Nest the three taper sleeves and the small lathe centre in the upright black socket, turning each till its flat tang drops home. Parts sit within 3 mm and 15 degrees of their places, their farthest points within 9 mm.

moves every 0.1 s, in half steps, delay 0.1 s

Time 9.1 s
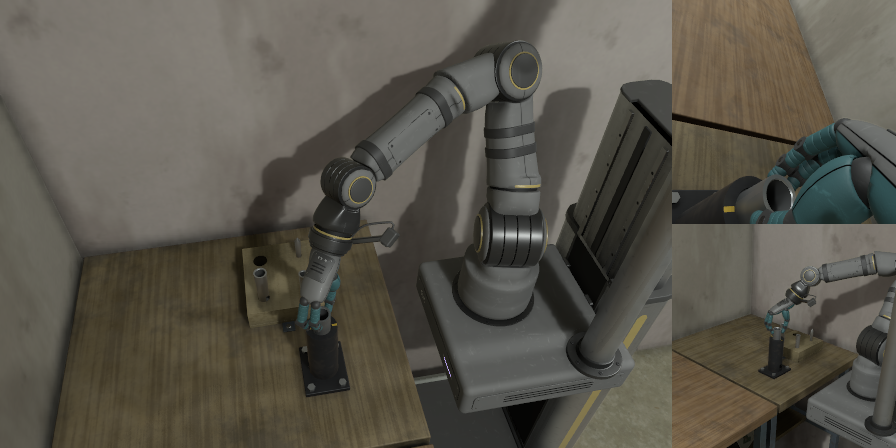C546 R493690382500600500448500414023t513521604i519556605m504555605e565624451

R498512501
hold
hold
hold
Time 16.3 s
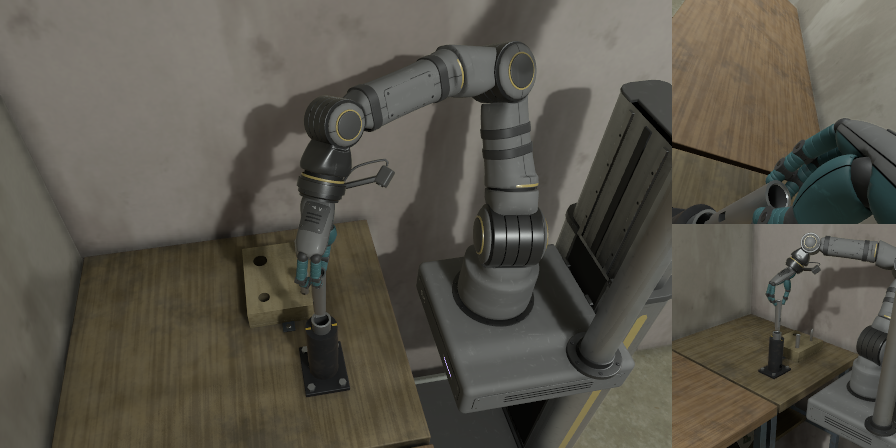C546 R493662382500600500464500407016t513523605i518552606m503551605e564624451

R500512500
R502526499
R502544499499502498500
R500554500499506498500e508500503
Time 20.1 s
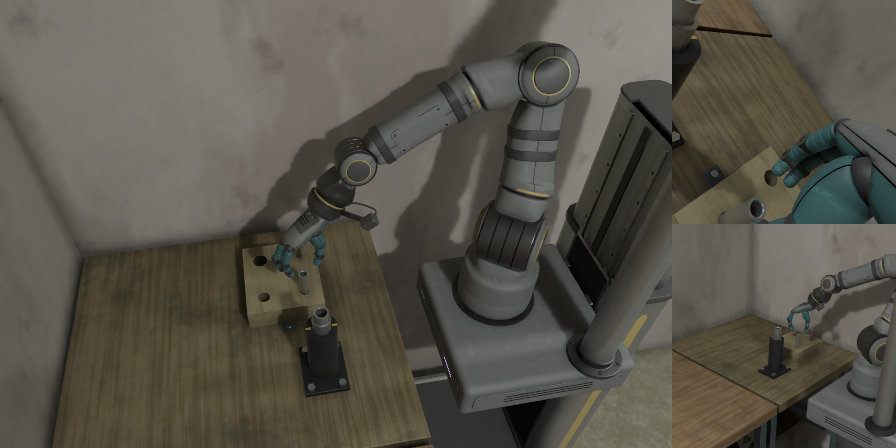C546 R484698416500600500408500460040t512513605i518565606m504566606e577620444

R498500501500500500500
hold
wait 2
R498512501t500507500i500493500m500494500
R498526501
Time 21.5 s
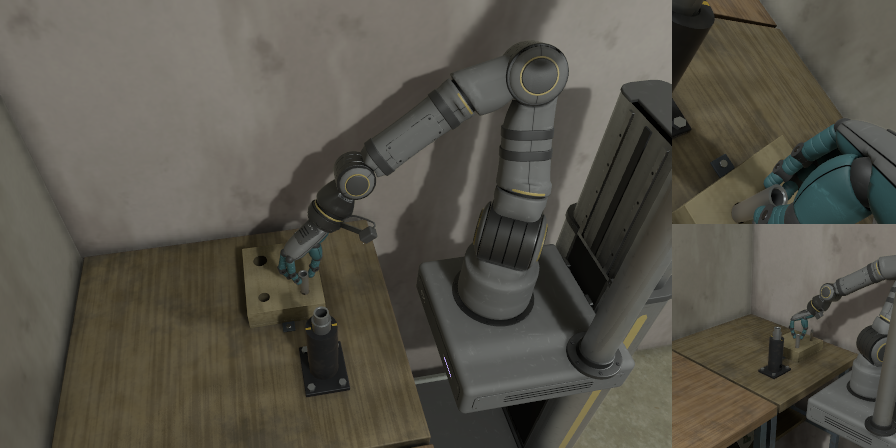C546 R484705417500600500408500460013t512525605i518550607m504550606e573620444

Rm500494500
Rt501504499i499496499m500500499
Rt501509498i500493498m500500498
R498494501500504500500t501511498i500492498
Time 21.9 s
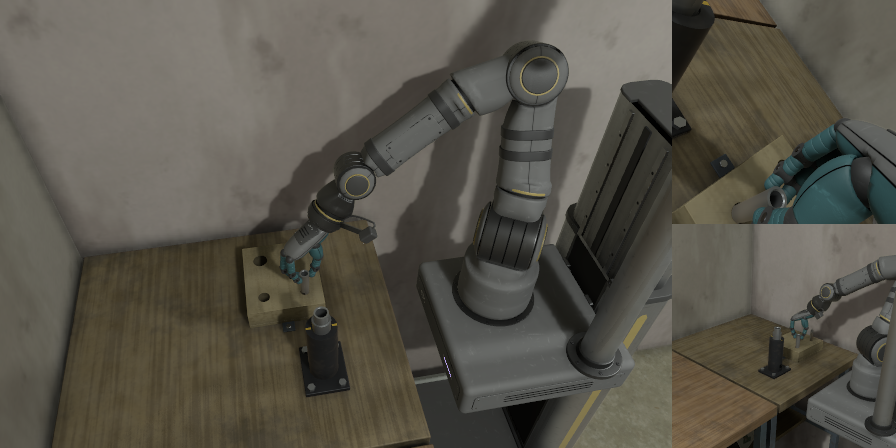C546 R484705417500600500408500460012t513524604i518549606m504548605e573620444

R498484501500508500500t500510498i500493498m500498499
R498468501500514500500
R500456500500520500500
R499446498500526500500t501509498i499492497m500497499
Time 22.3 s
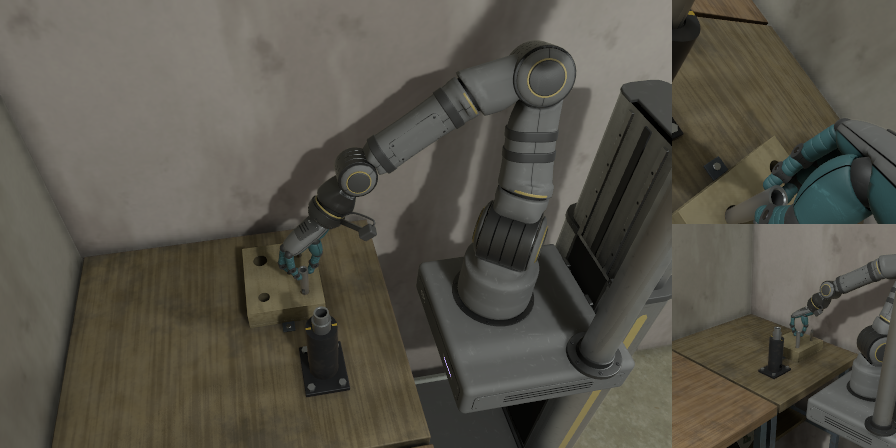C546 R484700417500600500405500467011t512525605i518548606m504549605e577619440

R500442496500528500500t501510497
R501436488500532500500t501512497i499491497e533498476
R502430483500536500500e531502486
R504424478499538498500e526504498
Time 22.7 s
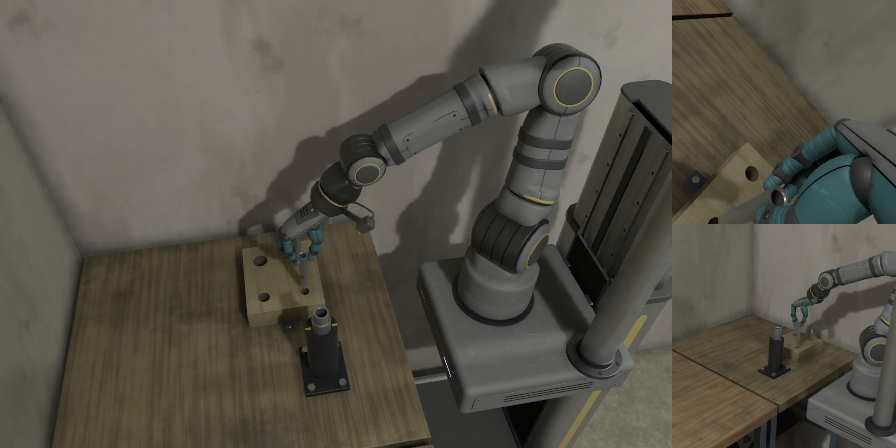C546 R484689415500600500401500487010t512526605i518548606m503548605e583618435

R505422475499540498500m500496498e512506514
R506424472500540500500e498508530
R506426472500542500500e483508533
R506432468498544501500e471504526
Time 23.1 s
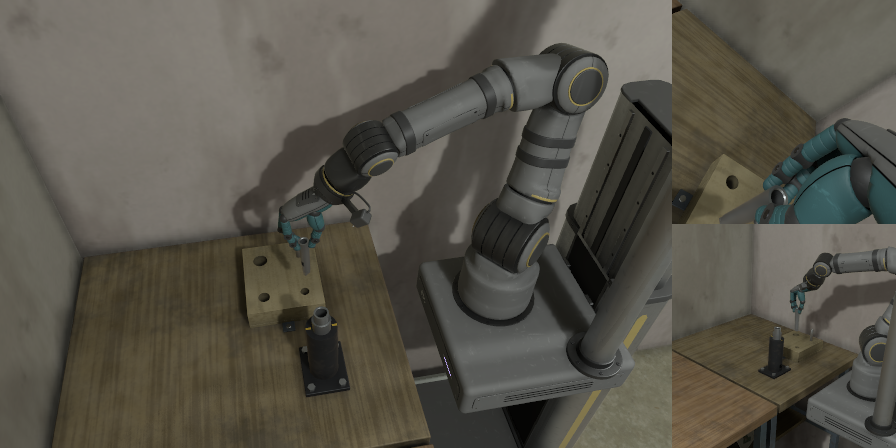C546 R486674410500600500401500513010t512526605i518548606m503548605e584619439

R507438461500544500500e462500513
R509446452500544500500e456494498
R511456447500542500500e456488480
R515468441500542500500e457484464
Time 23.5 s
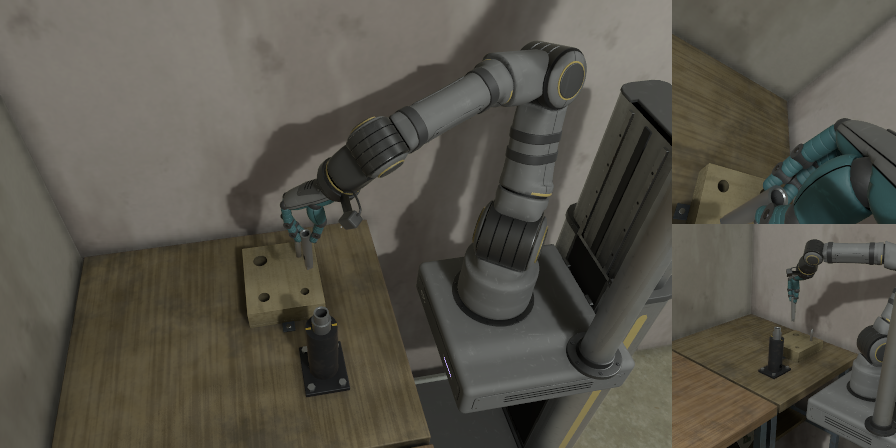C546 R488663401500600500409500541010t512526605i518548606m503548605e576618440

R515478434500542500500e457482452
R514488432499540498500e460484444
R515498436499538498500e466486439
R511506447500532500500e475490443
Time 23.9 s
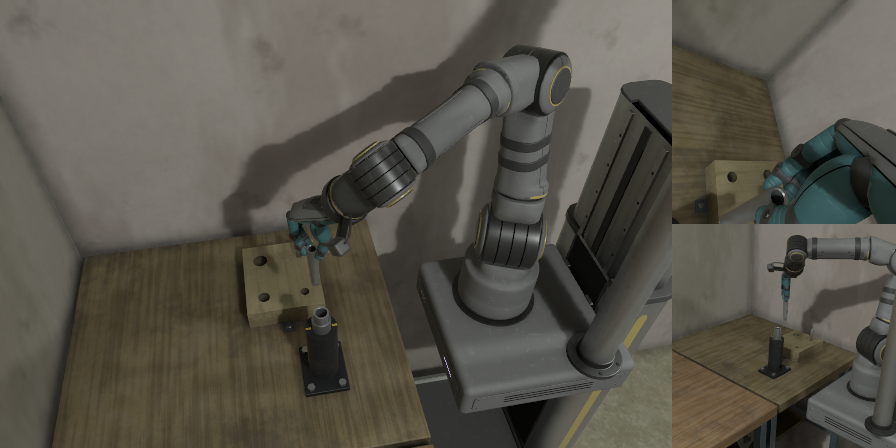C546 R491661389500600500423500563010t512526605i518548606m503548605e569615430

R509510460500522500500e484494456
R505510475e489498474
R503510487499504498500e493500490
R502506495
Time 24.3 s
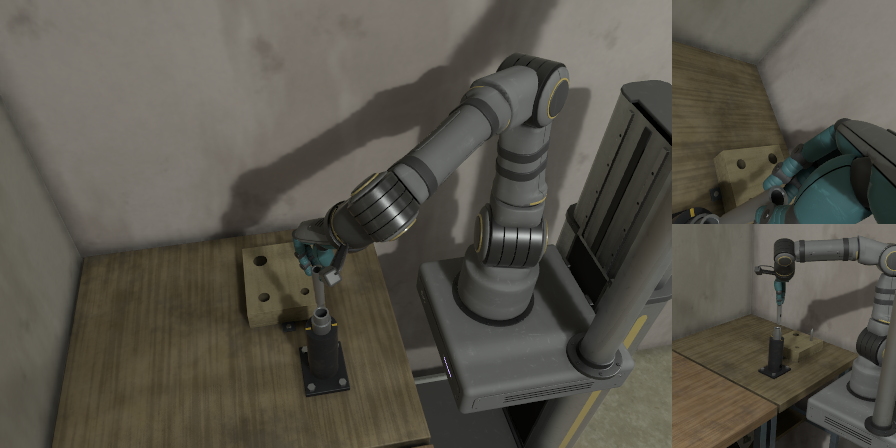C546 R492663383500600500429500571010t512526605i518548606m503548605e566615424

hold
hold
hold
hold
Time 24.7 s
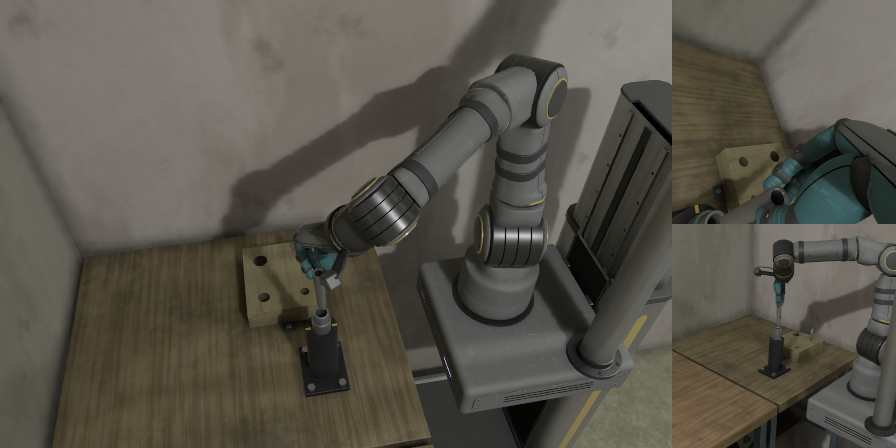C546 R492663382500600500430500571010t512526605i518548606m503548605e566615424

hold
R497498504
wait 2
Rt502512496i499491496m501497499
hold
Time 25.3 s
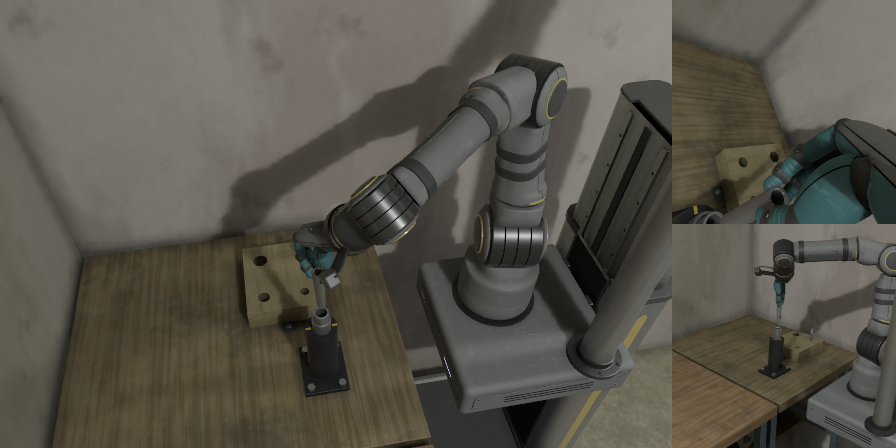C546 R492663383500600500429500571010t512526605i518548606m503548605e566615424

hold
R496502497
R495506494
R495514496
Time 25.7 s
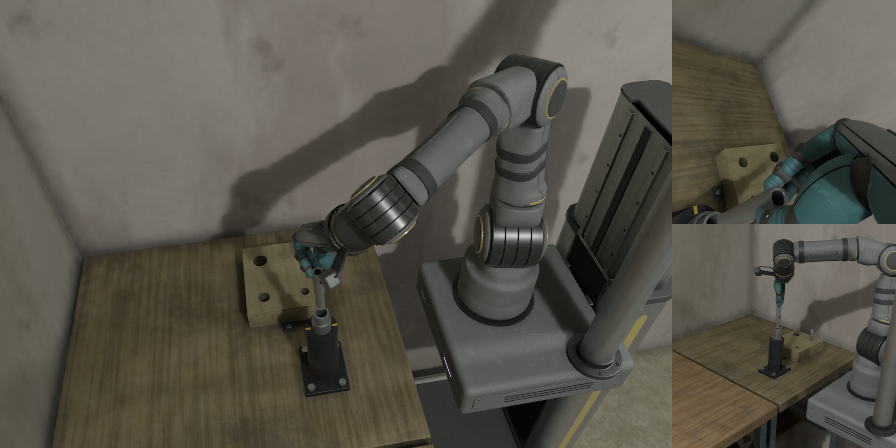C546 R492663382500600500429500571010t512526604i518548606m504548605e566615423

R497520499
R498518501e494500505
hold
R500506500500500500500
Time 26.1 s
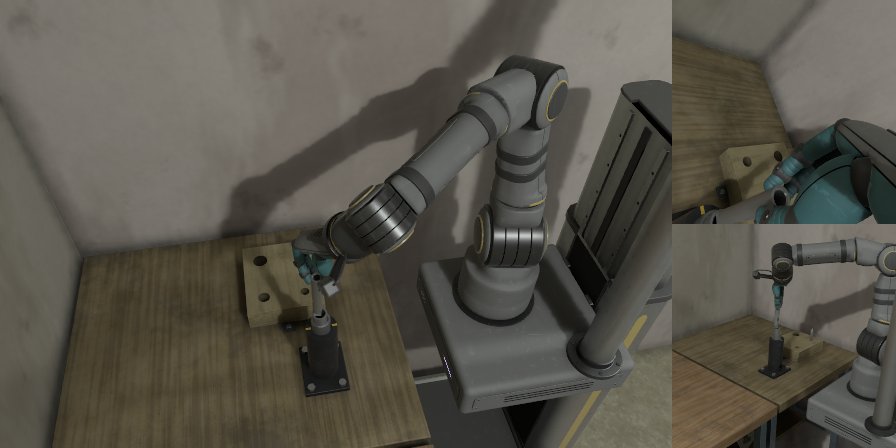C546 R492666382500600500430500571010t512525604i518548605m504548605e565615423

hold
hold
R497494499
R497484499
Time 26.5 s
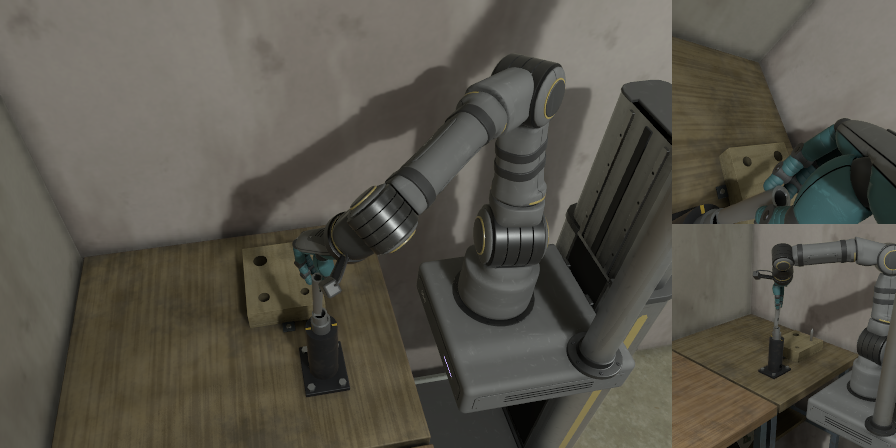C546 R492666382500600500430500571010t512525604i518547605m504548605e565615423

R498484501
hold
hold
hold
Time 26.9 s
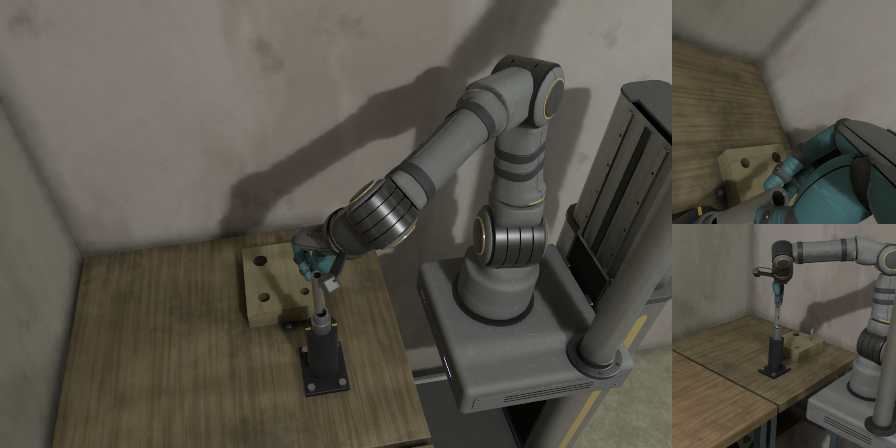C546 R492663382500600500430500571010t512525604i518548605m504548605e565615424

hold
hold
R500500504
R502502508e492504515
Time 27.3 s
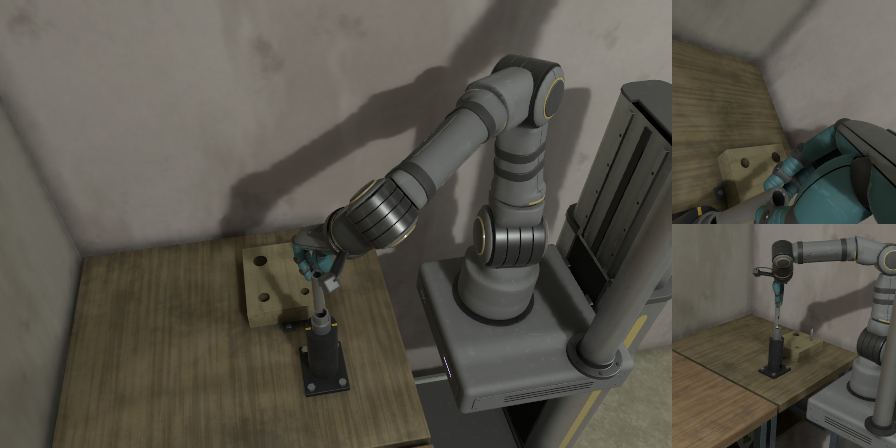C546 R492663382500600500430500571010t512525604i518548605m504548605e565615424

R502504508e491504518
R500506504e490504512
R499510503e492502506
R498514501e494502505
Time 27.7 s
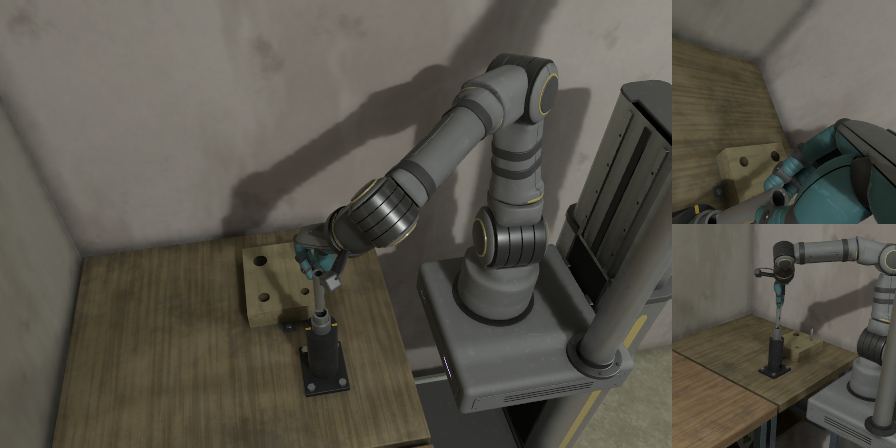C546 R492664383500600500430500571010t512525604i518548605m504548605e563615426

R498512501
hold
hold
hold
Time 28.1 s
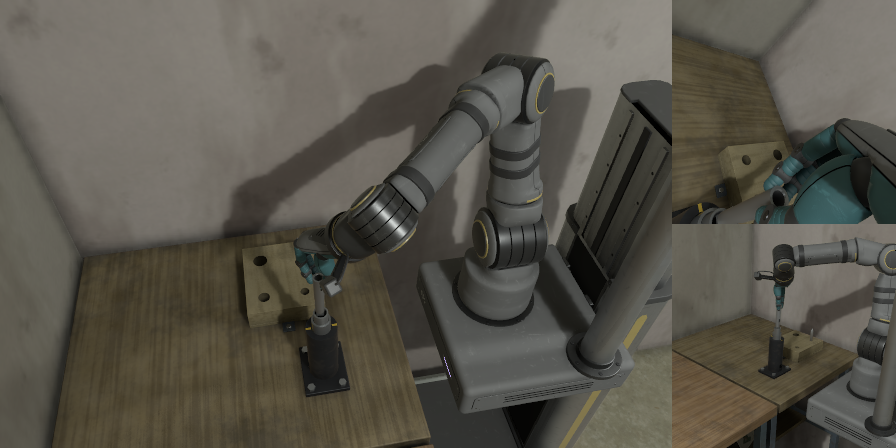C546 R492666383500600500430500571010t512525604i518548605m504548605e563616427

R498512501500498500500
R498528501502494499500
R499548498502488499500
R498558496502482499500
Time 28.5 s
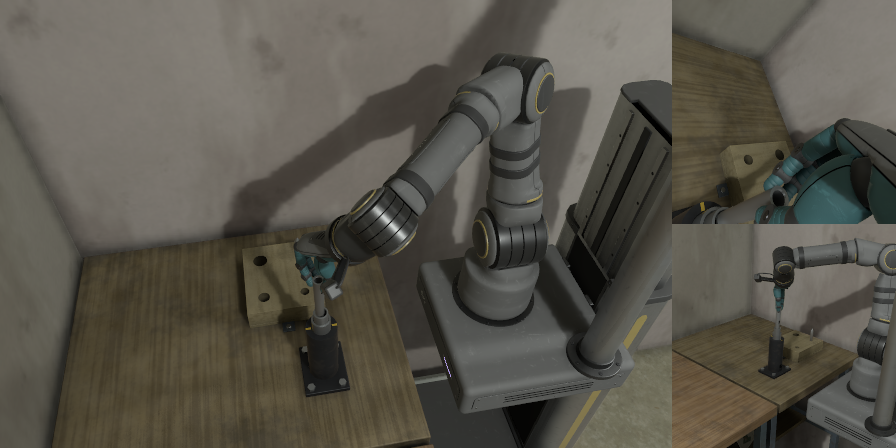C546 R492670383500600501428500569010t512525604i518548605m504548605e563616427

R499558498502484499500
R499548498502488499500
R500538500
R498528501
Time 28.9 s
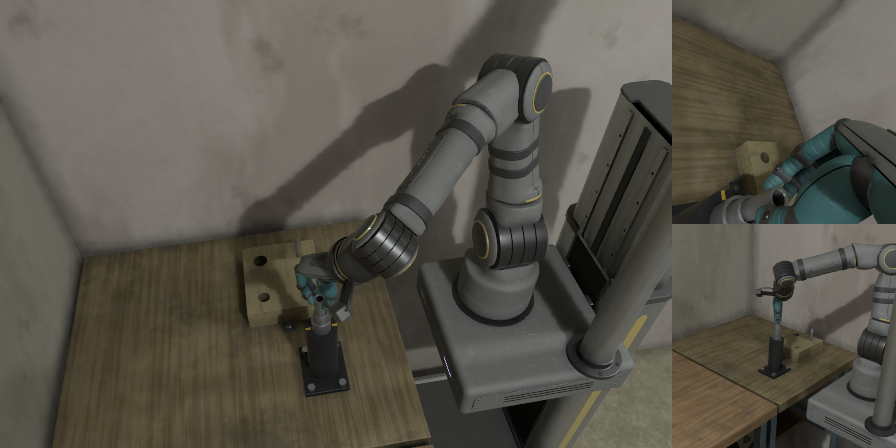C546 R492680382501600502422499562010t512525604i518548605m504548605e562616427

hold
R498504501
Rt503512497i499492498m500496498
hold
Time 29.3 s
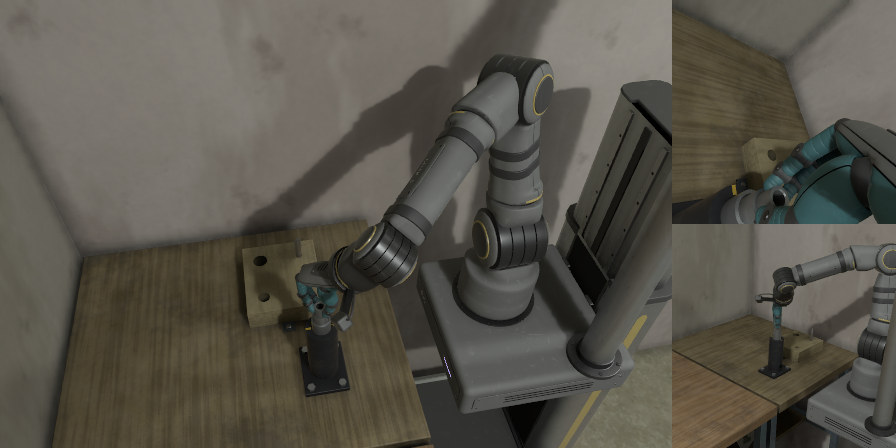C546 R492683382501600502422499562010t512525604i518548605m504548605e562616426

hold
hold
hold
Rt501507498i500494498m500498499
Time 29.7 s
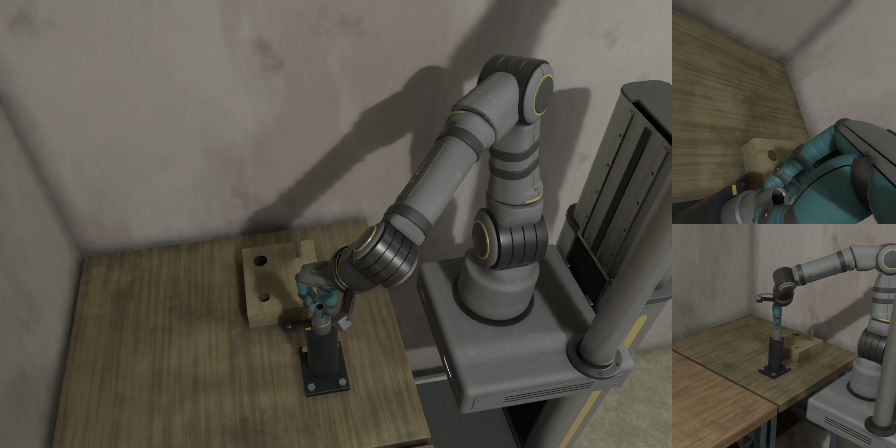C546 R492683382501600502422499562010t513526604i518548606m504548605e562616426

Rt500501500i500499500m500499500
R498498501t500499500i500501500m500501500
R498494501t500499500i500502500m500502500
R498480501t500498500i500502500m500503500
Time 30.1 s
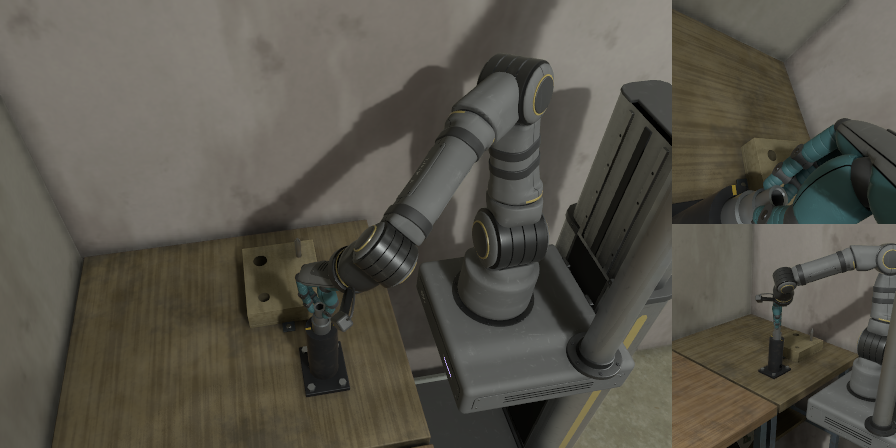C546 R492683382501600502422499562013t513524605i518549607m504549605e562616426

R498466505500498500500t500498500i500503500m500503500
R492458533500492500500t500493499i500509499m500508500e501510549
R485462564500486500500t500489500i500514499m500513500e502520582
R478476592498478501500i500513499m500513500e507532606
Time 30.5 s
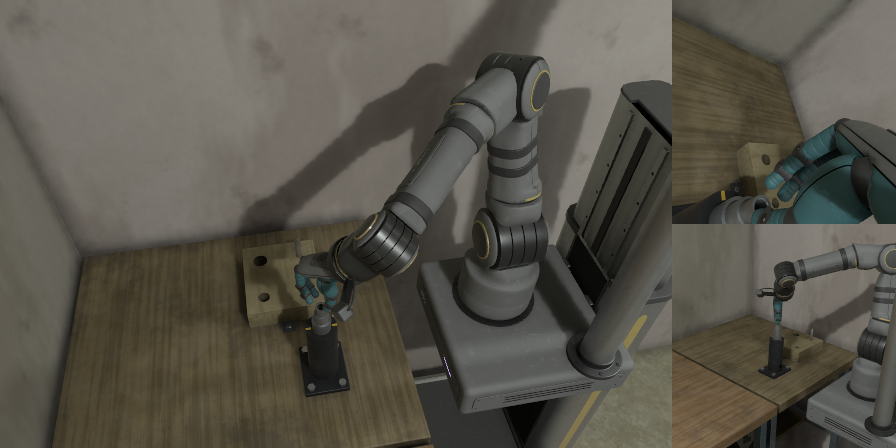C546 R491677385501600502420499560022t513520604i518555606m504554605e562617434

R476490607500474500500t500495500
R475504614500472500500t500499500i500503500
R474514612500472500500
R476530607500472500500
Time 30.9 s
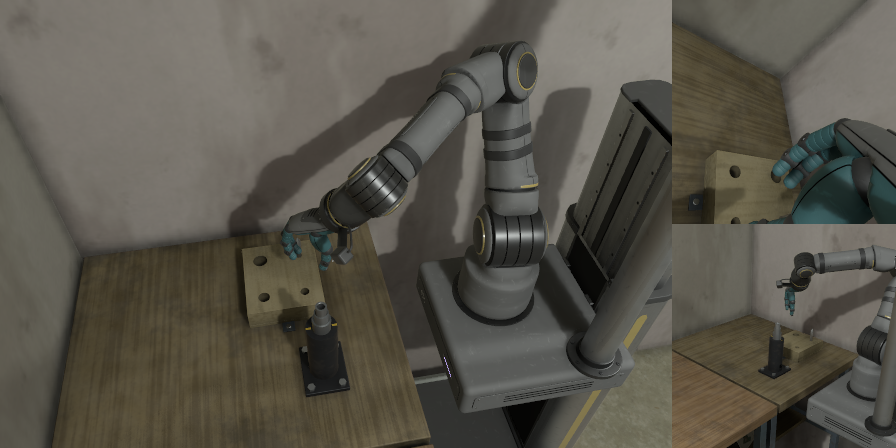C546 R487675405500600501411500545040t513513605i518565605m504565605e566627455

R478546601500472500500
R479562594498472501500
R478572588498474501500
R479576583500474500500
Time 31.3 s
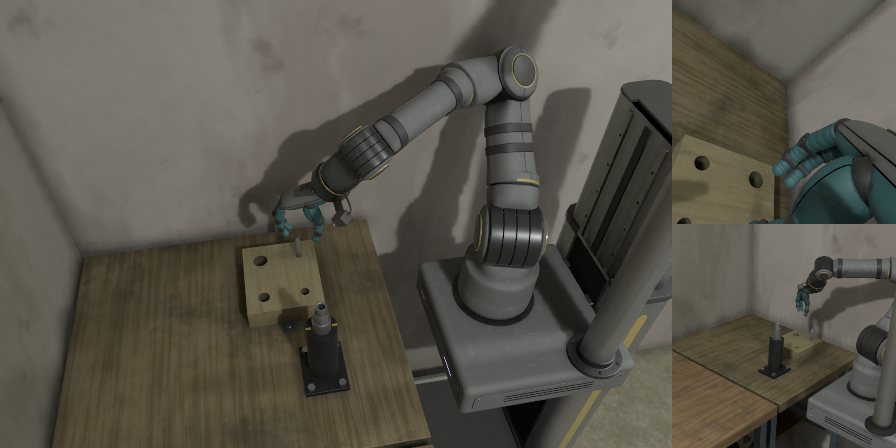C546 R483684424500600500404500528040t513513605i518565606m504565605e572639468

R483572576500476500500
R486556561500480500500
R490538541500486500500
R499502503500500500500
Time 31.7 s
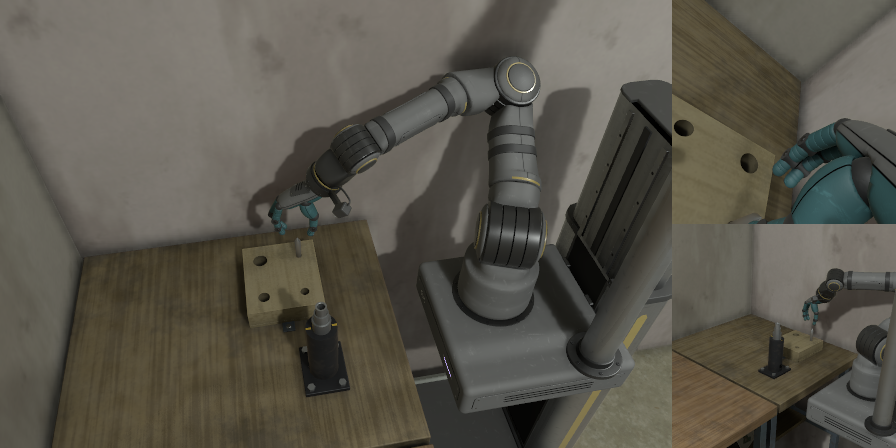C546 R481694434500600500401500517040t513513605i518565606m504565605e575644472

hold
hold
hold
hold
Re503488492
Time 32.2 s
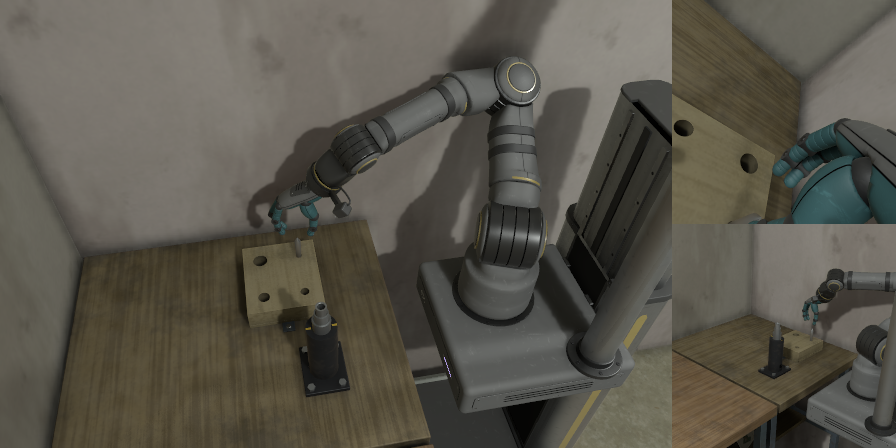C546 R481694435500600500401500516040t513513605i518565606m504565605e575645472

Re513458469
Re520430443
Re522418426
Re518422417
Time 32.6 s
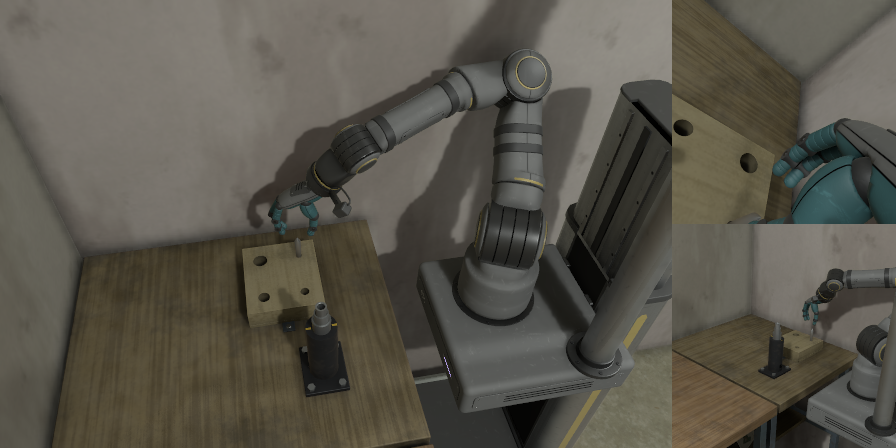C546 R481694435500600500401500517040t513513605i518565606m504565605e578634463

Re512432415
Re507442418
Re503452422
Re500460426
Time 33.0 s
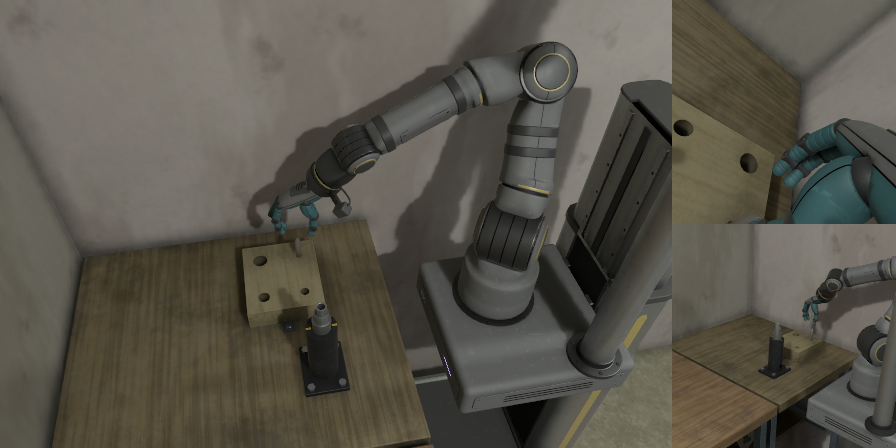C546 R481694435500600500401500517040t513513605i518565606m504565605e580622448

Re498470436
hold
hold
hold
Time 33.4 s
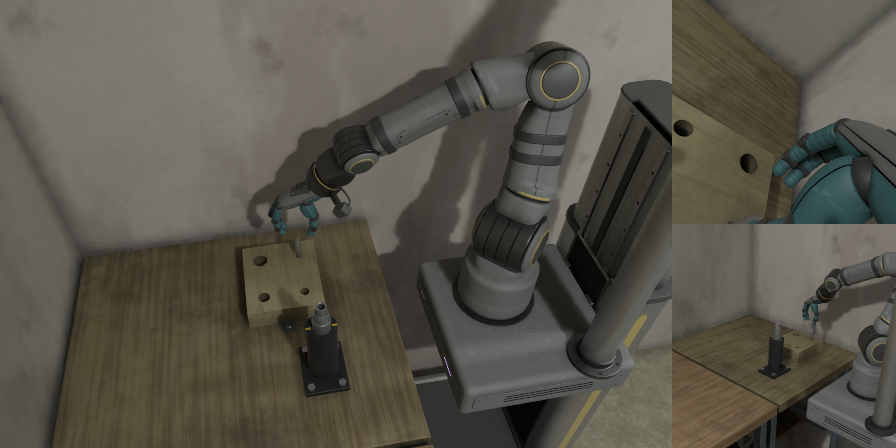C546 R481694435500600500401500517040t513513605i518565606m504565605e579619439

R498514510t500504500i500497500m500497500
R498530517t500506500i500495500m500495500
R496548522i500495500
R497556520t500505500i500494500m500495500
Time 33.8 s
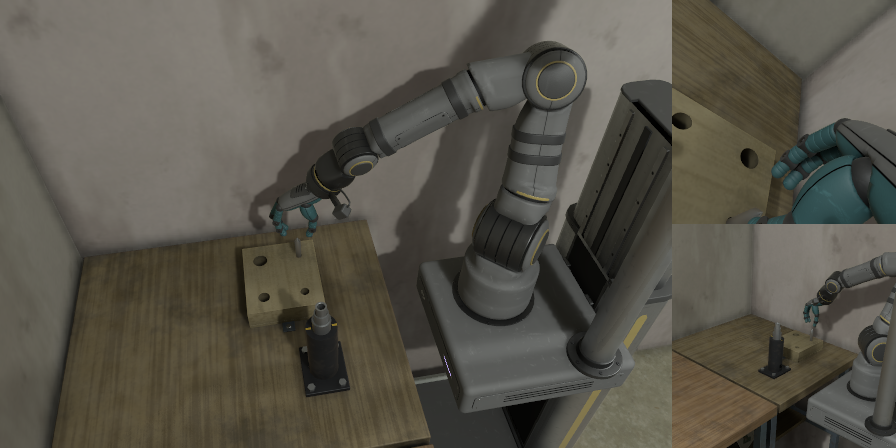C546 R480699437500600500401500517031t513518605i518561606m504561605e577618438

R497554513t500505500i500494500m500495500
R498546505i500494500m500495500
R499528503t500504500i500494500m500495500
Rt500505500i500494500m500495500
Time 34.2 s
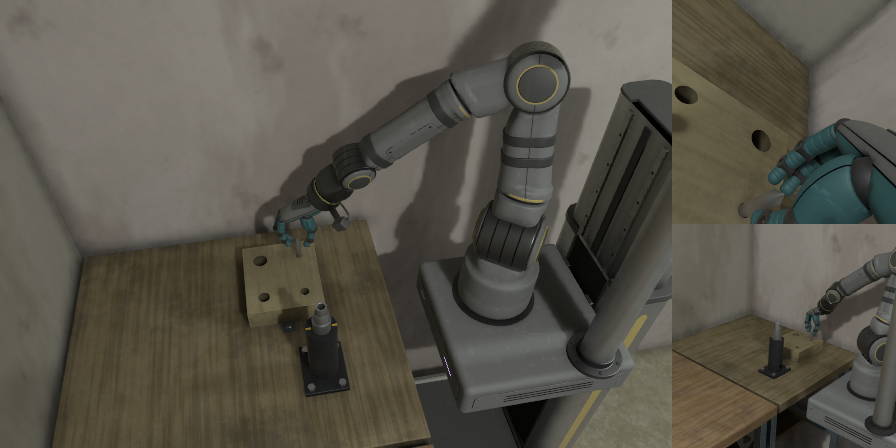C546 R480708439500600500401500517020t513522605i518554606m504556605e571616435

Ri500494500m500495500
Rt500505500i500494500m500495500
Rt500505500i500494500m500495500
Rt500505500i500493500m500495500
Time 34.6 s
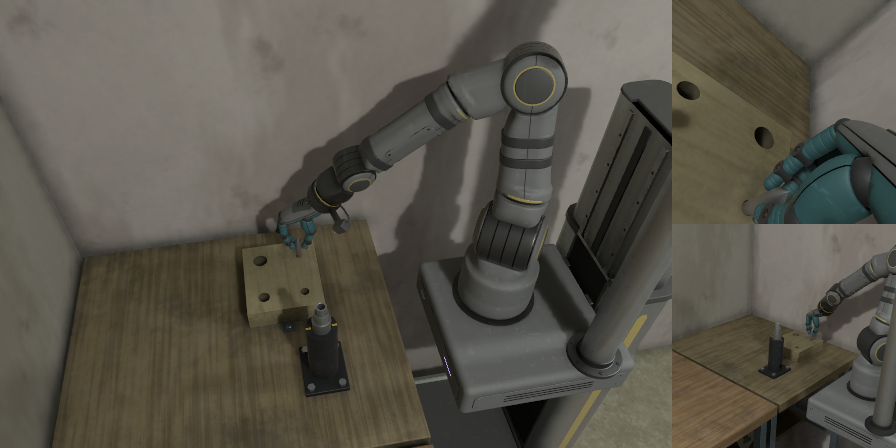C546 R480708439500600500401500517009t513527605i518548606m504550605e571616434

Rt500501500i500498499m500495500
Rm500495500
Rt500500499m500495500
Rt500507499i499494499m500500499
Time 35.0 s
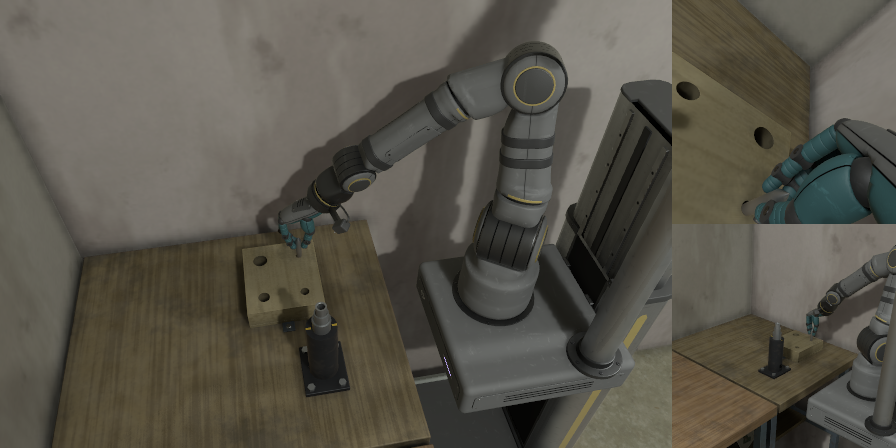C546 R480708439500600500401500517007t513527605i518547605m504545606e571616434

R499498498t501511497i499491498m500500499
R499484498t501510498i499492499
R498468501
R499456503m500498499
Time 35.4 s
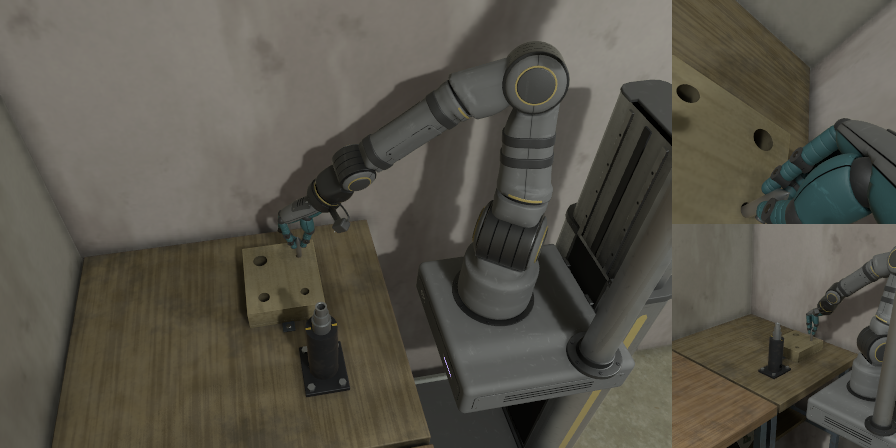C546 R480705439500600500401500517005t512529605i518546607m504546605e573617436

R499456503
R500468500t501509497i499492497
Rt501510497m500497499
hold
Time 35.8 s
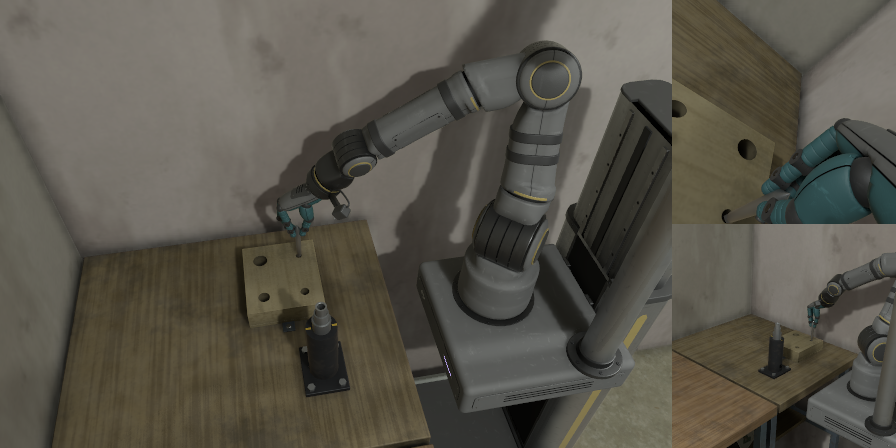C546 R480699439500600500401500517004t512529605i518545606m503546605e577618439

Rt502511497
R498500501
R497494499500502500500i500492497m500498498
R499482498500506500500
